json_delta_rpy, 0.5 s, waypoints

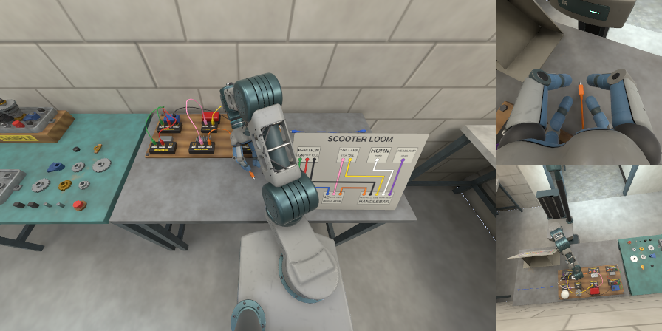R 433 166 909, -66 -32 -68, 12 85 -52, 43, tips 0 -31 157, 31 0 158, 0 31 158, -31 0 158. Base. Head 2 56. Camera 11 165 1536, 55 2 -83, 3 -100 0

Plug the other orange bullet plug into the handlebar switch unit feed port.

{"arm": {"position": {"x": -16.0, "y": -2.3, "z": -25.0}, "rotation": {"roll": -0.1, "pitch": -0.2, "yaw": 3.5}, "grip": 0.19, "thumb": {"thumb_x": 0.0, "thumb_y": 6.2, "thumb_z": -0.5}, "index": {"index_x": -6.9, "index_y": 0.0, "index_z": -1.0}, "middle": {"middle_x": 0.0, "middle_y": -6.9, "middle_z": -1.0}, "ring": {"ring_x": 6.9, "ring_y": 0.0, "ring_z": -1.0}}}
